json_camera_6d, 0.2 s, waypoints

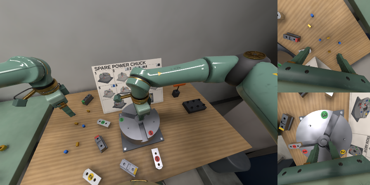R 3 107 451, 0 69 72, -33 -68 65, 33. L -341 73 443, 0 70 72, -72 -49 48, 90. Base. Camera 539, 0 -69 -72
{"right": {"position": [0.003, 0.107, 0.451], "rotation": [-0.945, 0.236, -0.228, -0.328, -0.682, 0.654], "gripper": 0.033}, "left": {"position": [-0.341, 0.073, 0.443], "rotation": [-0.691, 0.520, -0.502, -0.723, -0.495, 0.483], "gripper": 0.090}, "base": [0.000, 0.000, 0.000]}

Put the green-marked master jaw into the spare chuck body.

{"right": {"position": [0.042, 0.097, 0.433], "rotation": [-0.941, 0.242, -0.235, -0.337, -0.679, 0.652], "gripper": 0.033}, "left": {"position": [-0.348, 0.059, 0.489], "rotation": [-0.868, 0.360, -0.342, -0.497, -0.627, 0.601], "gripper": 0.090}, "base": [0.000, 0.000, 0.000]}
